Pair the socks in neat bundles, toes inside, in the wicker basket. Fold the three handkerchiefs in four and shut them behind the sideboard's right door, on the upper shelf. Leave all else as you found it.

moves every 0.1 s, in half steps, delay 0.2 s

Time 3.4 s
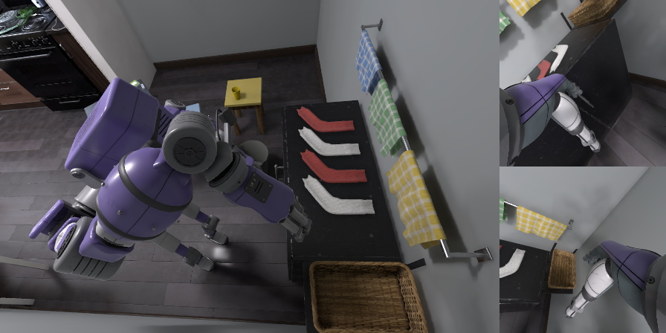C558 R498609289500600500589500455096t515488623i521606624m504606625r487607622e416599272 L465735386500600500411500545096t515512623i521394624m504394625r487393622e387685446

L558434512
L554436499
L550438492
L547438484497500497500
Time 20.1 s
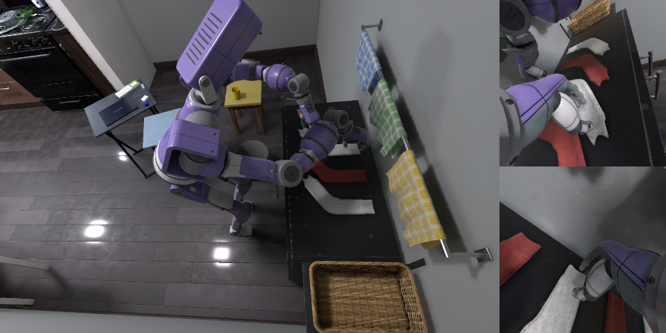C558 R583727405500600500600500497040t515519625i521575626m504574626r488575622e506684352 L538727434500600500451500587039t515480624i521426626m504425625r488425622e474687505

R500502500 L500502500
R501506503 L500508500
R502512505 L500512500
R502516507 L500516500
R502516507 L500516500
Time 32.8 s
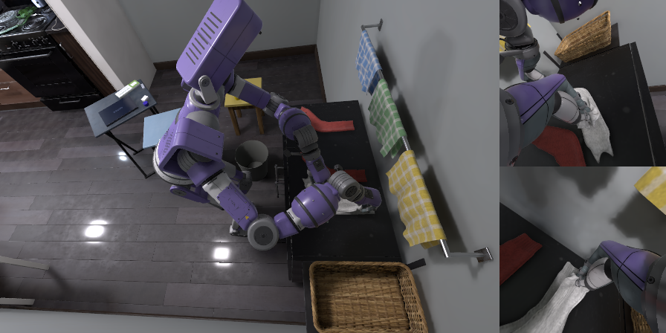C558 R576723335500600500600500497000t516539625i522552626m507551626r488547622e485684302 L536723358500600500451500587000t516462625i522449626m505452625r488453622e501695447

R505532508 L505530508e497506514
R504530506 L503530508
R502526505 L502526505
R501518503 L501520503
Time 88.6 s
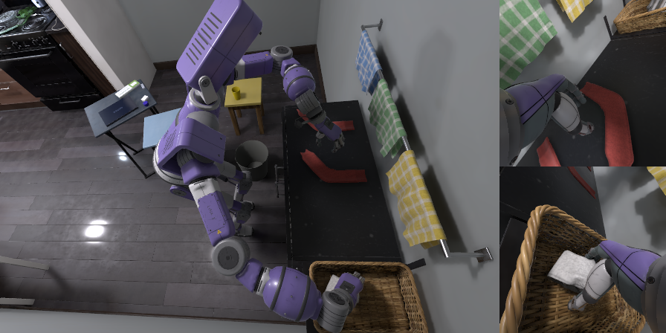C558 R548730260519595477556509582082t515498624i521595625m504595625r487595622e464669281 L551707393500600500414500551045t515483625i521424625m504423625r487423622e511661479

hold
R497490501
R497476503
R495464502
R497458503
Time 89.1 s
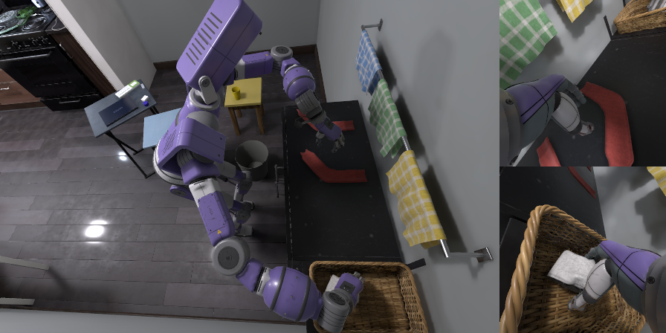C558 R548728260519595477556509582082t515498624i521595625m504595625r487595622e463668281 L551707393500600500414500551045t515483625i521424625m504423625r487423622e511661479

R499454504
R500454504
R503454503504504501500
R505454504507508503500
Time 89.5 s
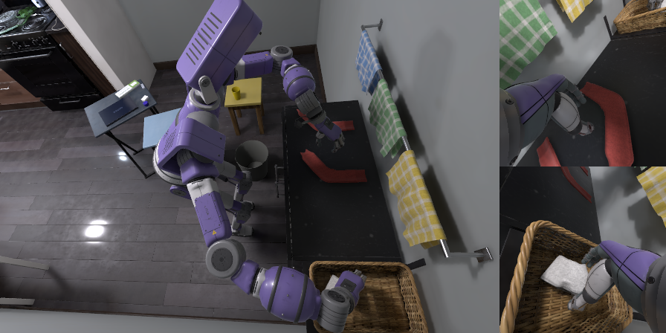C558 R547718261519595477556509582082t515498624i521595625m504595625r487595622e460664279 L551707393500600500414500551045t515483625i521424625m504423625r487423622e511661479

R509454505510510502500
R510458506510510502500
R511464504507510503500
R509474504506508502500
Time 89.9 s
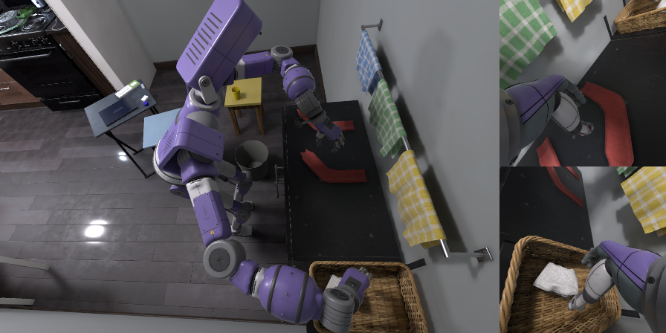C558 R548709262516597481561505579082t515498624i521595625m504595625r487595622e462662279 L551707393500600500414500551045t515483625i521424625m504423625r487423622e511661479

R505486504
R502494501
hold
hold
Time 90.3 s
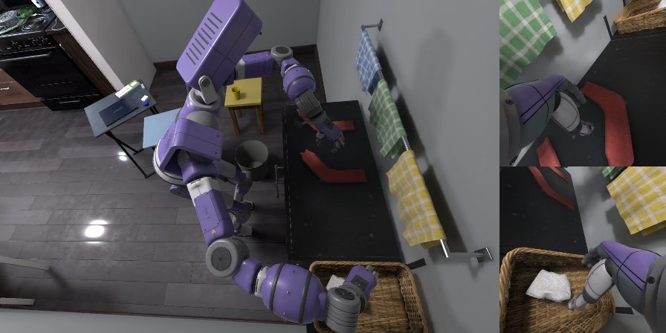C558 R550705263514598484564503577082t515498624i521595625m504595625r487595622e463661279 L551707393500600500414500551045t515483625i521424625m504423625r487423622e511661479

R502498516504506501500t500501500i500498500m500498500 L501500509500502500500t500496500i500502500m500502500r500503500
R507494533506514500500t500507500i500492500m500493500r500494500 L499500519500504500500t500493500i500505500m500505500r500506500
R508490550508520501500t500511500i500487500m500488500r500489500 L498500532500506500500t500494500i500505500m500505500
R510488564512526502500t500511500i500487500m500488500r500489500e474484490 L497502540500506500500i500502500m500501500
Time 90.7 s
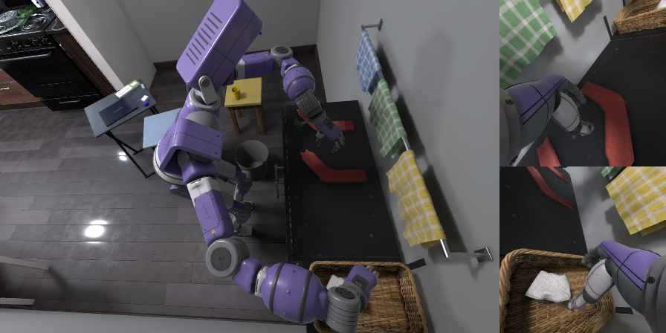C558 R550704265513598485567503574080t515499625i521593625m504594625r487595622e462661278 L552707394500600500415500552042t515481625i521425625m504424625r487425622e510661481

R510488568514528503500t500511500i500488500m500488500r500489500e478484491 L497502542500506500500t501486497i500507499m500504499
R511490571514528501500t500510500i500488500m500488500r500488500 L497502540500508500500t500496499i500502500m500502500
R511494571512528502500t500510500i500495500m500495500r500489500 L498502538499508502500t499503500
R510496573512528502500t500509500i500496500m500495500r500494499 L497504540499508502500i500498500
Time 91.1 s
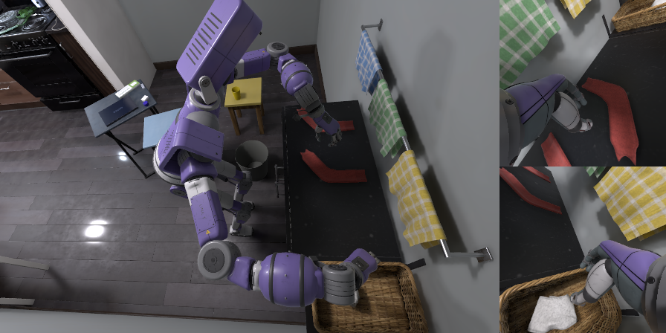C558 R552702279509599491580498560049t515513625i521577625m504578625r487580622e457659277 L551707402501600500417501556025t516470623i521432625m504429625r487429622e506661489

R510498579510522502500t500503499i500497499r500497499 L495504541500508500500
R508500578508516501500t501515497i499488498m500492499 L496504539500508500500i500499500
R509502583506514502500t500502500i500499500m500499500r500499500 L496504539502506501500
R508504585505512504500t501512497i500495499m500497499 L497504540500506500500e474490533
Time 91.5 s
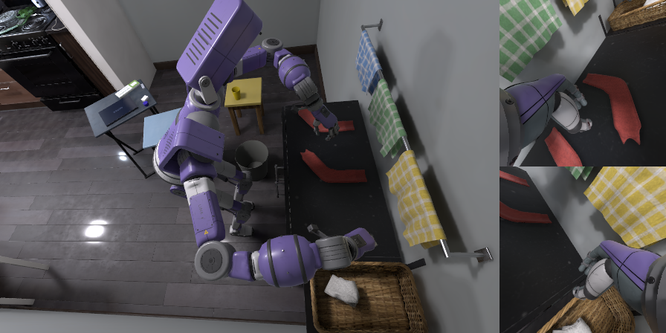C558 R554701296506600497589496545033t515522624i521570625m504571625r487572621e457659277 L550708411500600500421500561031t515476624i521430625m504429625r487429622e500660497

R507506586505510504500t500494501i500505501m500502500 L497506540500508500500e475488531
R505506588504510501500i500504501 L496506539500508500500
R505508588504512501500 L494506538500508500500
R506508590504512501500 L496504539500508500500
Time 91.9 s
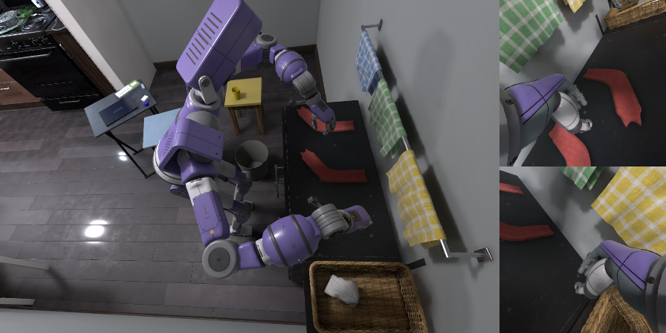C558 R555702315503600499593497536025t515528623i521567625m504569625r487571621e463663279 L549709420500600500424500565032t515476624i521430625m504429625r487429622e495658503

R507508593503510503500 L496506539500506500500
R508510591503510503500 L496506539500506500500
R507510593503510503500 L495508541500508500500
R509510587504510501500e551526539 L496506539500508500500
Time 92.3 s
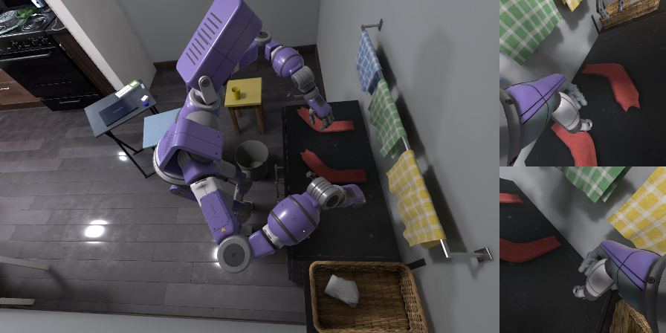C558 R555704334502600501596498528032t515523624i521570625m504570625r487571621e472670285 L547711428500600500428500569032t515476624i521430625m504429625r487429622e489658509

R512512590504510501500e554524544 L496506539501508503500
R514512587503510503500 L494508538499508502500
R514512585503510503500 L494508538500506500500
R518510586504508501500 L492506542500506500500
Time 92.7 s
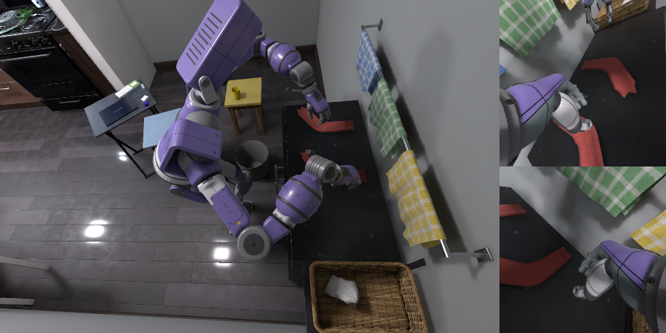C558 R557706354500600504598499520032t515523624i521570625m504570625r487571621e484676296 L546712437500600500432500574032t515476624i521430625m504429625r487429622e483656513

R518512586504504500500 L493506545500508500500
R519512584504504500500 L493508547500508500500
R518512586 L492508548500506500500
R520512587503502499500 L491508550500506500500
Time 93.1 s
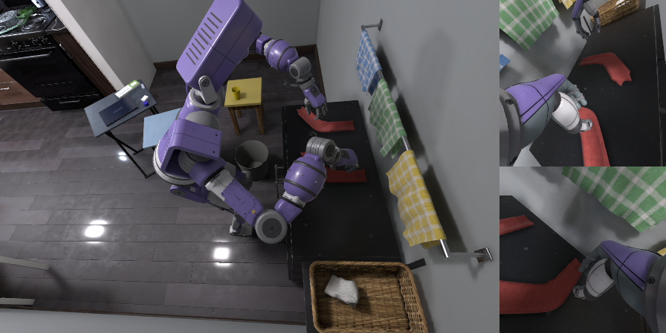C558 R561709376499600507599500515032t515523624i521570625m504570625r487571621e494681310 L544714447500600500437500578032t515476624i521430625m504429625r487429622e476655517

R521514585504502500500e534506567 L490508548500508500500
R522514588504504500500e533504569 L490510548500508500500
R523514584504504500500 L491512546500508500500
R522518586504502500500 L492512544500508500500
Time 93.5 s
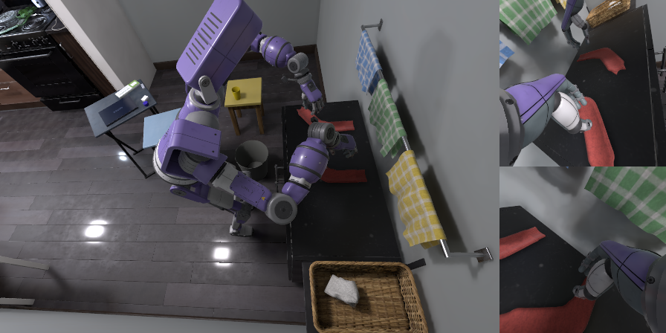C558 R564712392499600509599500513032t515523624i521570625m504570625r487571621e501683325 L542715457500600500441500581032t515476624i521430625m504429625r487429622e469654520

R526516581504502500500 L494512538500506500500
R526518581504504500500 L493514536502506501500
R530520578 L494514528502508501500
R531522574503502499500 L496516522500508500500
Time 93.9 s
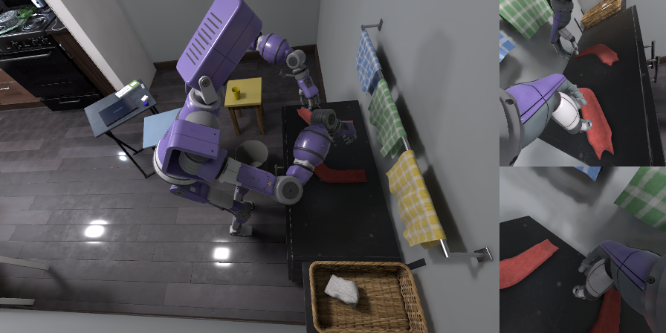C558 R569715411498599512599500511032t515523624i521570625m504570625r487571621e506684343 L540718466500600500445500584032t515476624i521430625m504429625r487429622e465654522

R534526573504502500500e512480575 L498518516500506500500
R536530572e514462574 L498522510500506500500
R542536568e515450579 L499530504
R544542562e506448595 L500536500
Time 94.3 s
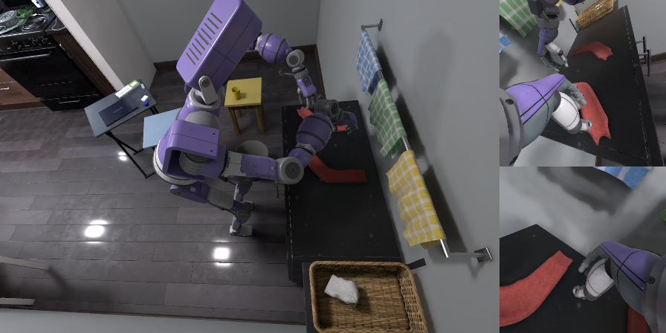C558 R576721428498599514600501509032t515523624i521570625m504570625r487571621e508679360 L539722470500600500450500587032t515476624i521430625m504429625r487429622e465654522

R541538550e494456598 L500534500
R531526536e483464594 L498526499
R518516515501502498500e486480559 L498514499
Re495494518
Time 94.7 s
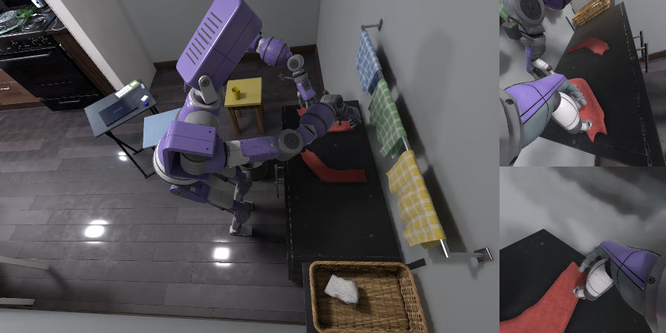C558 R584729441498599514600501509032t515523624i521570625m504570625r487571621e507669381 L539729471500600500451500587032t515476624i521430625m504429625r487429622e466657521

hold
hold
R500508500499500497500 L502510501
R500518500 L502518501
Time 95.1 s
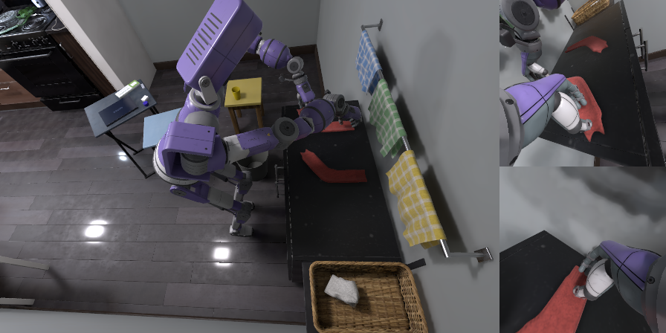C558 R585730442499599515600500508032t515523624i521570625m504570625r487571621e506668383 L539730470500600500451500587032t515476624i521430625m504429625r487429622e466657521

R499522502498500495500 L500522500e508500497
R500520500 L498520499
R500512500499500497500 L500512500
hold
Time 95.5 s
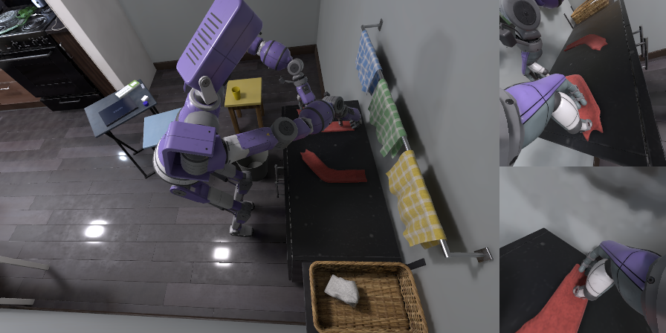C558 R586733442502599513600497509032t515523624i521570625m504570625r487571621e504669385 L539733471500600500451500587032t515476624i521430625m504429625r487429622e467657520

hold
R500504500m500501501 Lt501500500
hold
Rt500500501
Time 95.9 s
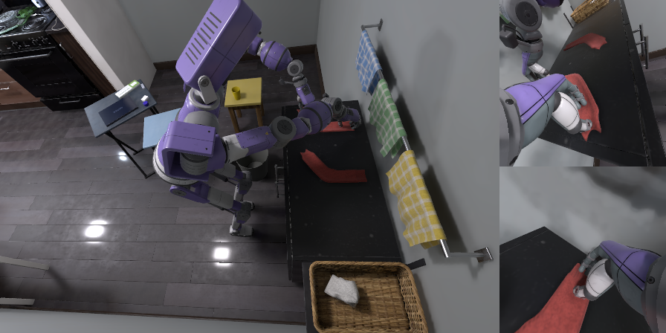C558 R585734442502599513600497509032t515523624i521570625m504570625r487571621e504670386 L539734470501600500451500587031t515477624i521430625m504430625r487429622e467657520

Rt500502500i500497500m500498500r500498500 L500506500t500498500i500501500m500502500r500504500
R498506499t500504500i500495500m500495500r500496500 L501506498t500496500i500504500m500505500r500506500
R496506499t500505500i500495500r500496500 L501506496r500506500
R496506499i500495500m500495500r500496500 L501506496t500496500i500504500m500504500r500506500
R496506500t500504500i500495500m500495500r500496500 L501506496t500496500i500504500m500504500r500506500
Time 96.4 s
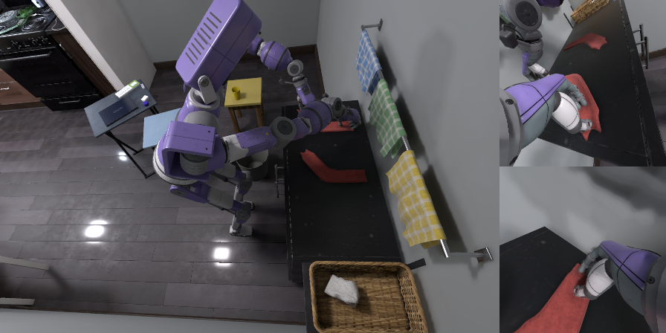C558 R585734442502599513600496509026t515526624i521566625m504567625r487568621e505670384 L539734470501600500451500587027t515475624i521433625m504433625r487434622e468657520

R496506500t500504500i500495500m500495500r500496500 L501506496m500504500r500506499
R494506500t500504500i500495500m500496500r500496500 L501506496t500496500i500504500m500504500r500506499
R494506500t500504500i500495500m500496500r500496500 L501506496t500496500i500504500m500504500r500506500
R494506500t500504500i500494500m500496500r500496500 L501506496t500496500m500504500
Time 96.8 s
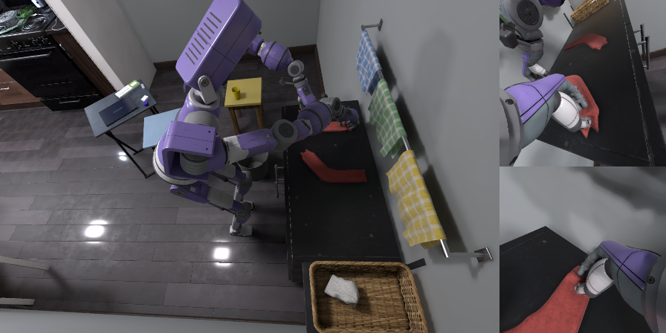C558 R584734442502599513600496508014t515531624i521560626m504560625r488562621e505671382 L539734469501600500451500587017t515471624i521438625m504439625r487442621e468658520

Rt500504500i500494500m500496501r500496500 L503506497t500496500i500504500m500504500r500505500
R496506499t500504500i500494499m500496500r500496500 L504506495t500496500m500504500r500506500
R494506500t500504500i500494499m500496500r500496500 L502506494t500496500i500504500m500504500r500506500
R494506500t500505500i500495499m500496500r500496500 L501506496t501496500i500503500m500504500
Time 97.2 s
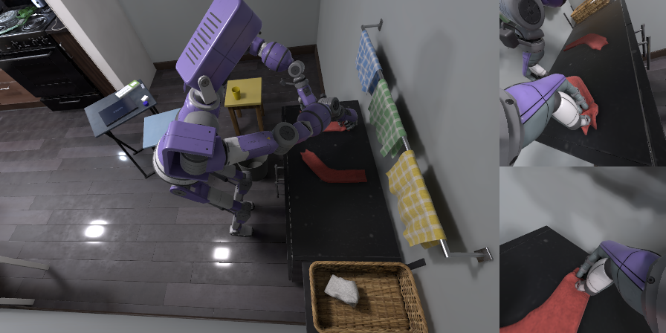C558 R583734442503599513600496508004t515535624i521554626m504555625r488558621e506672380 L540734468500600500451500587009t515467624i521442625m504443625r487448622e469658520

Rt500505500i500495499m500496501r500496500 L501506498t501495500i500503500m500504500
R498506499t500506500m500496501r500495500 Lt501495500i500503500m500504500
Rt500505500m500495500r500495500 Lt500495500i500504500m500504500r500501500
Rt501518494i498488496m500496498r500495500 Lt500494500i500504500m500504500
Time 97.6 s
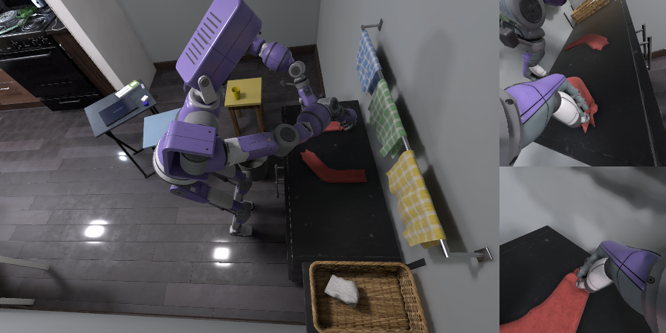C558 R582734442503599513600496509000t515538625i521552626m504551625r487553621e506672379 L540734467500600500451500587000t515462624i521446625m504448625r487452622e470658519

Rt504534484i497479491m501491495 Lt500496500i500505500m500504500
Rt506544473i497472485m501488492 Lt500498499i500506499
Rt506544474 Lt501488496i499506498m500504498
Lt503472489i498514494m501508496
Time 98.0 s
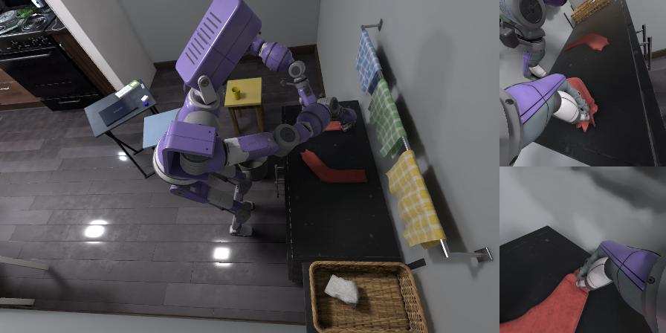C558 R582734442503599513600496509000t515539625i521550626m504549625r487547621e506672379 L541734467501600500451500587000t515462626i521448626m504450626r487453622e470658519

Lt506458478i498521489m501511493
R501500498 L499500502t507454474i498524487m502513492
R499490497 L498490499
R498476495m499487493 L498476495
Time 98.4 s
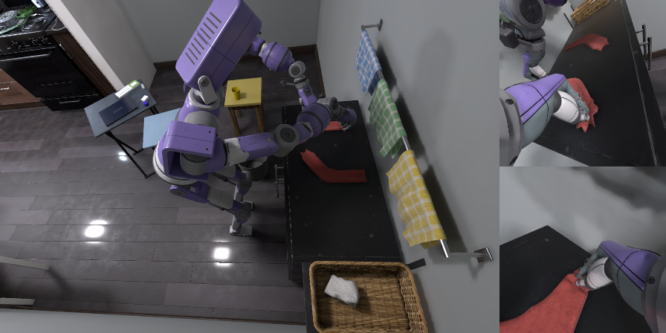C558 R582734442503599513600496508000t516540625i521551626m506550625r487547621e506672379 L540734467501600500451500587000t514461625i520449626m506451626r487453622e469658520

R497462492e519480469 L497464492
R494460489e521476463 L493460491
R491464486 L492462488t507459476
R488466482 L489466483
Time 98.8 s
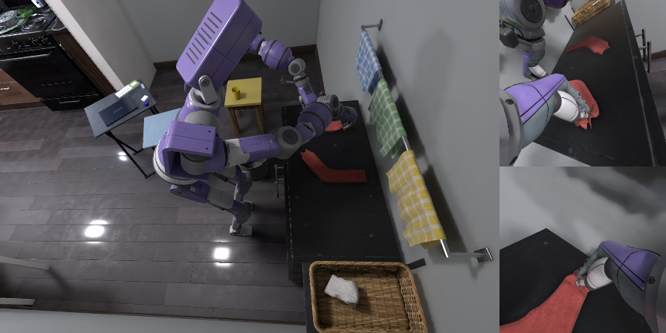C558 R581728441503599513600496508000t515540625i521551626m505549625r487547621e510669372 L540728466500600500451500587000t514457624i522449626m503452625r487453622e468656521

R487468478 L487470478
R486470475 L484470475
R484470475 L484468475
R485468477 L486468475
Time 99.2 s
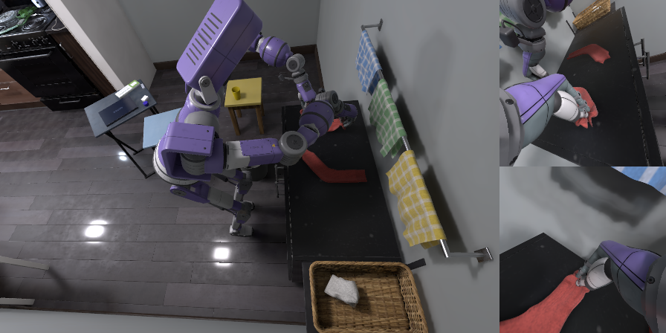C558 R579721436503599513600496508000t515540625i521551626m505549625r487547621e512667363 L537721462500600500451500587000t514455624i522448626m502452625r487453622e466654521

R486468480 L487468478m503513493
R489470483 L489470483
R492476486 L492474488
R494484493 L494484493
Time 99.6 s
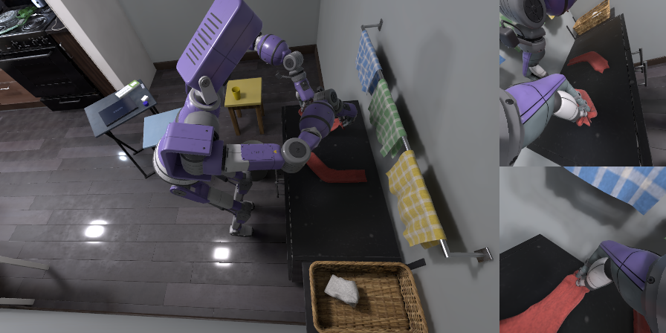C558 R576713432503599513600496508000t515540625i521551626m505549625r487547621e514665355 L534713457500600500451500587000t513453623i522448626m503451626r487453622e466652522

L497494497
hold
hold
hold
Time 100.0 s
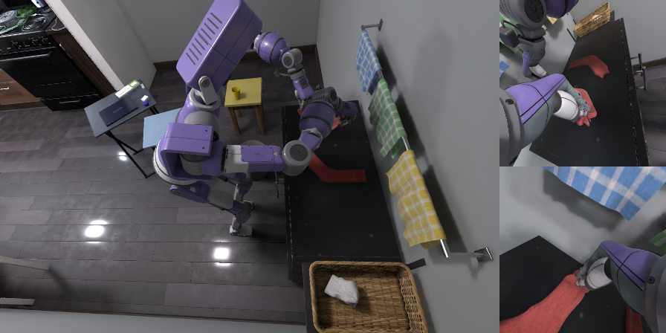C558 R575711430502599513600497508000t515540625i521551626m505549625r487547621e514665354 L533711456500600500451500587000t513452623i522448626m503450626r487453622e465652522

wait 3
R500498483e502492484 L498498484
R497494464 L497496464
R496492445 L497492447
R496494434 L496492434e538500485
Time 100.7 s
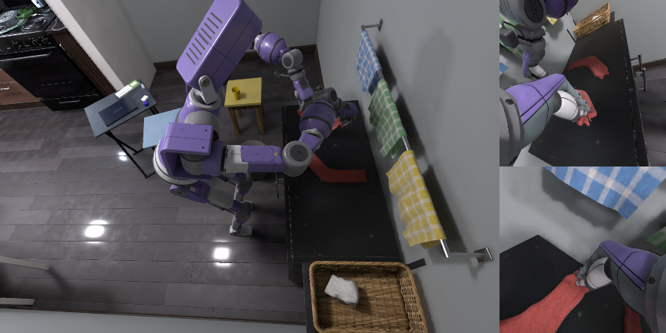C558 R575710427503599513600496508000t515540625i521551626m505549625r487547621e514664350 L533710452500600500451500587000t513452623i522448626m503450626r487453622e467652521

R495492429 L494492427e544502481
R495494429 L493494429
R495496429 L493496431
R495496429 L495496429
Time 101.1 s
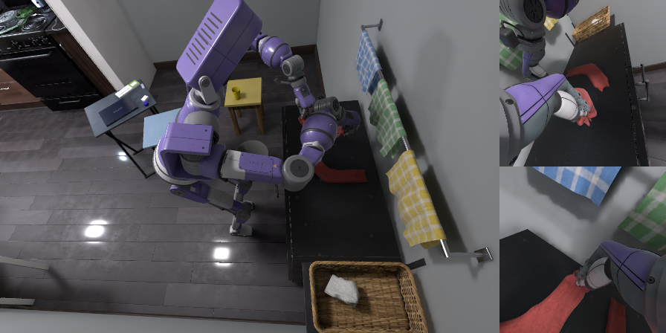C558 R574708412503599513600496508000t515540625i521551626m505549625r487547621e513664336 L532709437500600500451500587000t513452623i522448626m503450626r487453622e477654517

R493498429e481492439 L496496428
R495498429 L495498429
R497498430 L494500431
R495502429 L494502431
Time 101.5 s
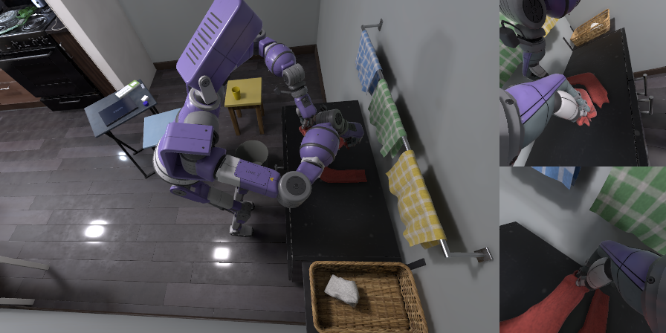C558 R573708396503599513600496508000t515540625i521551626m505549625r487547621e509663322 L532708422500600500451500587000t513452623i522448626m503450626r487453622e488656510

R496504428 L495502429
R496504428 L496504428e549510446
R497504430e471490452 L495504429e545508445
R497506430 L497504430e542510441
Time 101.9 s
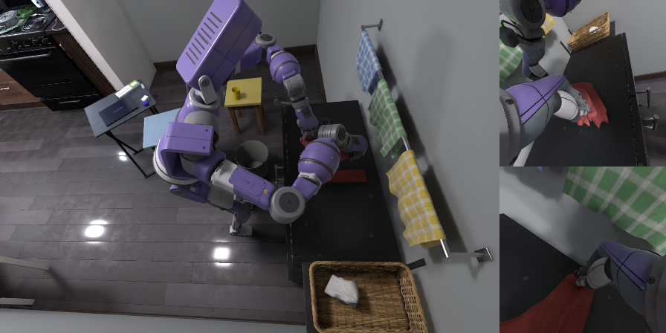C558 R573708380502599513600496508000t515540625i521551626m505549625r487547621e502663310 L531708406500600500451500587000t513452623i522448626m503450626r487453622e499659499

R497506430 L497508430
R497508430 L496510432
R498506444 L496506443
R498508456 L498506456
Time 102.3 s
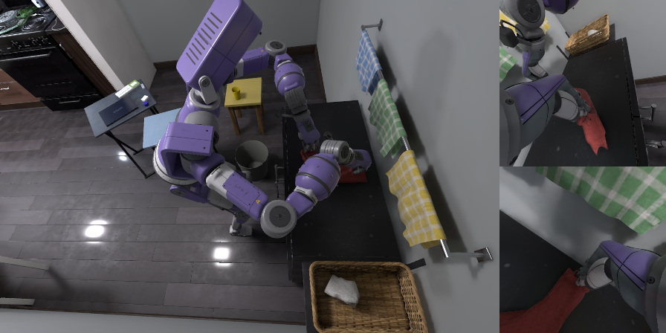C558 R572710363502599513600497508000t515540625i521551626m505549625r487547621e496662301 L530710389500600500451500587000t513452623i522448626m503450626r487453622e507662486

R500504478 L500504478
hold
hold
hold
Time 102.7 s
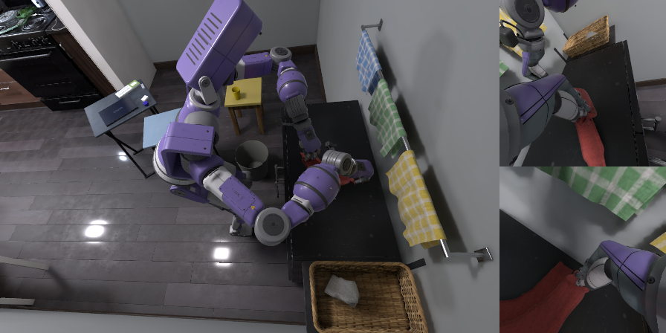C558 R572711359502599513600497508000t515540625i521551626m505549625r487547621e493662298 L530711385500600500451500587000t513452623i522448626m503450626r487453622e510664481

R500500500
R500502500
R502506505 L502506505
R506512511 L506512511
R511518517 L511518517
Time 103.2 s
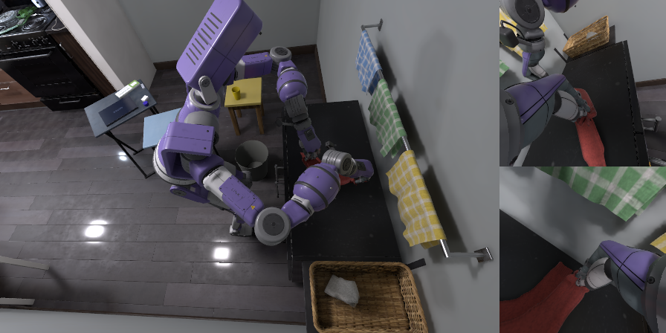C558 R572711360502599513600497508000t515540625i521551626m505549625r487547621e493662298 L531711385500600500451500587000t513452623i522448626m503450626r487453622e510664481

R514524520 L514524520
R513526522 L513526522
R512526520 L512526520
R512528520 L514528520
